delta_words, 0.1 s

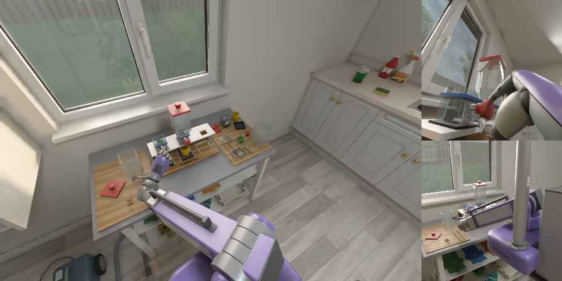R -248 677 592, 5 28 96, 44 -87 23, 15, tips 15 21 122, 15 69 123, 7 33 70, -8 29 64, -18 31 56. Base. Camera 874, 0 71 71, 100 0 0

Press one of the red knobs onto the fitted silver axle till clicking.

R right 0 tipaway 0 open 1t500499500i500501500m500500500r501500500l501500500 B500500500
